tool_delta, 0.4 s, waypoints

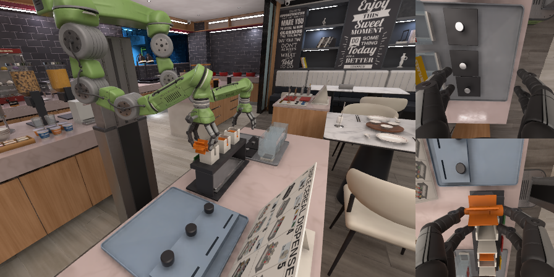R -28 312 682, 0 100 -1, -85 1 52, 61, tips 18 -41 147, 18 36 147, -18 30 146, -18 -29 146. L 224 410 1170, 0 100 0, -85 0 53, 118, tips 18 66 147, 18 -67 147, -18 -67 147, -18 67 147. Base. Camera 559, -1 39 92, 100 3 0

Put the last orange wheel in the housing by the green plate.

R434505490500500500484t500510498i500485497m500492498r500508498 L500500500t500501500i500500500r500500500 B500500500
